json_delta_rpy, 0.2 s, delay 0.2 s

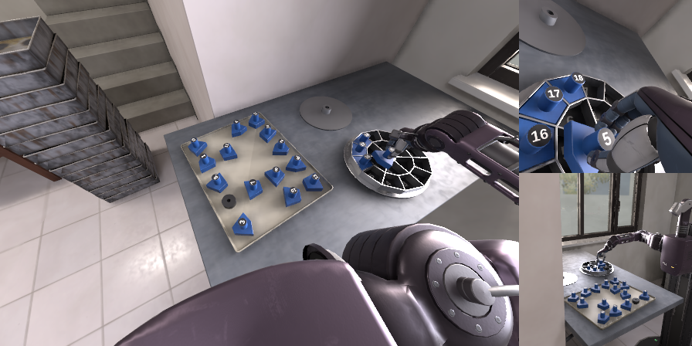R 298 -526 93, 0 0 -100, 71 -71 0, 18, tips 12 24 105, 20 55 105, 5 54 106, -9 35 50, -18 35 45. Base. Head -20 57. Camera 115 -27 511, 51 -18 -84, -34 -94 0

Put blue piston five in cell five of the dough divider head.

{"arm": {"position": {"x": 1.5, "y": -0.1, "z": -0.3}, "grip": 0.04}}
